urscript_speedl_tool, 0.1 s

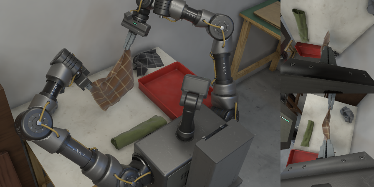R -27 862 1188, -38 87 -32, -85 -19 48, 2. L -182 971 1052, 33 87 36, -63 -8 77, 2. Base. Camera 1212, 2 69 72, 100 -3 0

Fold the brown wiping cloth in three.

speedl(in_tool([-0.045, 0.030, 0.038, -0.30, 0.23, 0.53]), a=5) # right
rq_move(254) # right
speedl(in_tool([0.005, 0.063, -0.071, -0.07, 0.56, 0.06]), a=5) # left
rq_move(252) # left
set_base([0.000, 0.000, 0.00])
